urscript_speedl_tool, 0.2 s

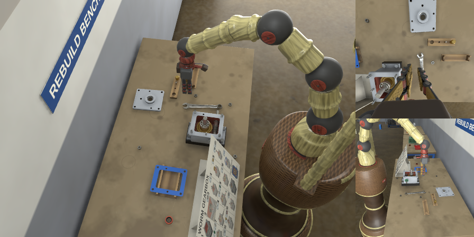R 3 1261 962, 0 100 -1, 14 1 99, 16. Base. Camera 1465, -3 85 53, 100 4 0

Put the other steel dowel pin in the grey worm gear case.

speedl(in_tool([0.128, 0.217, 0.112, 0.02, 0.00, 0.04]), a=5)
rq_move(224)
set_base([0.000, 0.000, 0.00])
